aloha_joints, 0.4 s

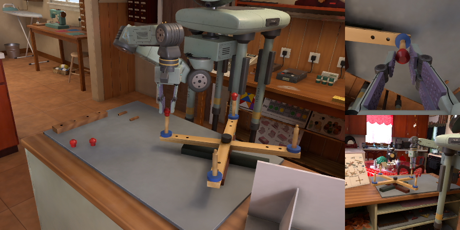R joints 39 116 -67 112 -57 99 45, 575 168 175, 0 0 -100, 59 -80 0, 23. Torso joints 618. Base. Camera 1207 828 556, -64 -65 -41, -72 69 4
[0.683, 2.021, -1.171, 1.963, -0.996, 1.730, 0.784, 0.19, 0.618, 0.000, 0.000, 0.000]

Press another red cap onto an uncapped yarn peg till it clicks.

[0.683, 2.023, -1.169, 1.959, -0.993, 1.733, 0.782, 0.00, 0.618, 0.000, 0.000, 0.000]
